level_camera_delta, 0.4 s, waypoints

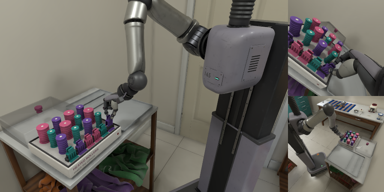R -136 408 636, -16 98 -9, -83 -9 55, 3, tips 12 28 104, 13 49 105, 6 38 53, -9 36 47. Base. Camera 521, 0 45 89, 100 -1 0

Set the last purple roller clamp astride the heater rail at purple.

R501509501502500499497t501511497i502489496m500500500r500500500 B500500500
